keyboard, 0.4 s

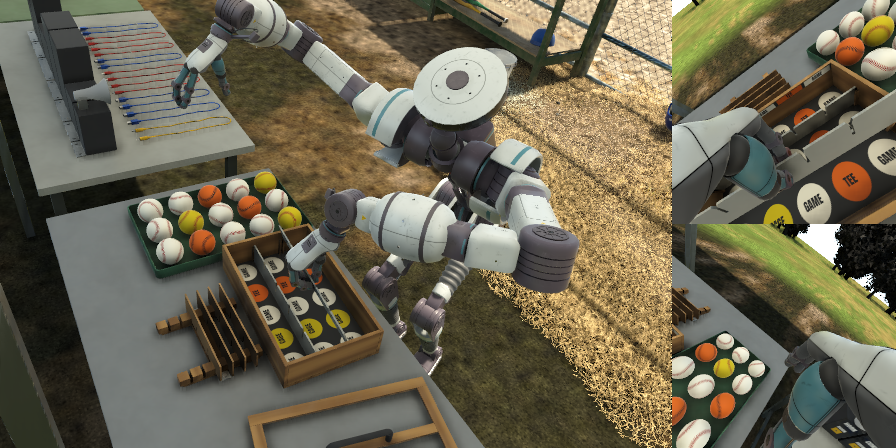R -288 827 1487, 0 100 -1, -76 -1 -65, 119, tips 21 -14 152, 30 130 154, 6 130 155. L 51 1068 1027, 21 97 12, 88 -24 41, 0, tips 21 -47 153, 33 -67 155, 9 -66 155. Base. Camera 1170, 7 65 76, 99 -11 0

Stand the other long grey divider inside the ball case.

L> a4 f1 s2 k1 j2
